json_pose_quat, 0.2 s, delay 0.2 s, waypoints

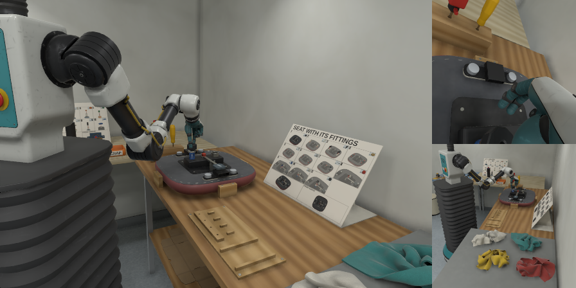R 611 -236 145, 0 0 -100, 99 14 0, 68, tips 7 -1 123, 24 81 125, 6 81 125, -10 41 66, -21 39 60. Base. Camera -566 -589 473, 95 19 -26, 20 -98 2
{"arm": {"position": [0.611, -0.236, 0.145], "rotation": [0.000, 0.657, 0.754, -0.003], "gripper": 0.068, "thumb": [0.007, -0.001, 0.123], "index": [0.024, 0.081, 0.125], "middle": [0.006, 0.081, 0.125], "ring": [-0.010, 0.041, 0.066], "little": [-0.021, 0.039, 0.060]}, "base": [0.000, 0.000, 0.000]}

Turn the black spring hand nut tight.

{"arm": {"position": [0.625, -0.215, 0.146], "rotation": [-0.001, 0.658, 0.753, -0.001], "gripper": 0.054, "thumb": [0.020, 0.014, 0.124], "index": [0.024, 0.082, 0.125], "middle": [0.006, 0.082, 0.125], "ring": [-0.010, 0.041, 0.065]}, "base": [0.000, 0.000, 0.002]}
